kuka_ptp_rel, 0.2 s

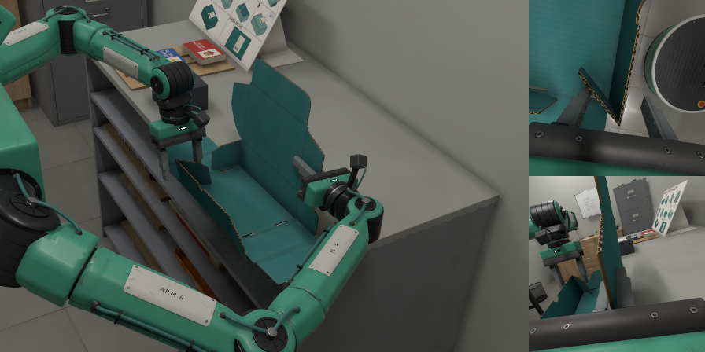R joints 60 38 -60 75 -24 61 -82, 680 -105 921, -3 100 4, 99 4 -10, 2. L joints 85 39 -86 115 89 -82 -12, 503 93 835, 1 -18 -98, -100 -4 0, 68. Torso joints 495. Base. Camera -73 -1155 1777, 44 69 -57, 86 -51 5

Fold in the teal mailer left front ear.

R: GRIP(0.0)
L: PTP_REL {A1 -0.38, A2 -2.22, A3 -0.27, A4 -0.63, A5 -0.90, A6 0.16, A7 1.67}
L: GRIP(28.2)
